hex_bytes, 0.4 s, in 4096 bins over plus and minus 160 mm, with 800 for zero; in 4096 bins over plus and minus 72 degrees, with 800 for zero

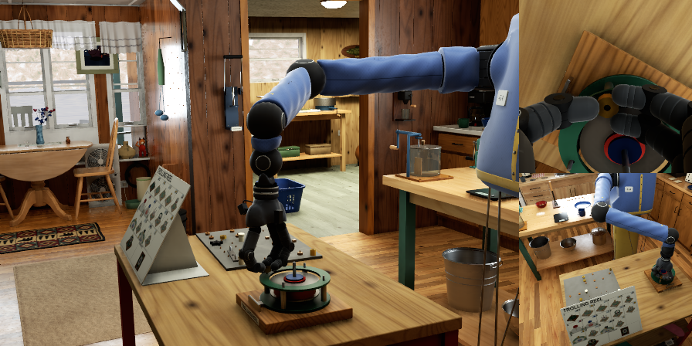R 2 462 1338, -3 100 -4, 70 5 71, 11, tips 0 -18 158, 15 15 159, -15 16 159. Base. Camera 1396, 0 17 99, 100 3 0

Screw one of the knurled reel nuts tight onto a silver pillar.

81A80C8007FA83BCA7FFF800800800800800800800800800800800800
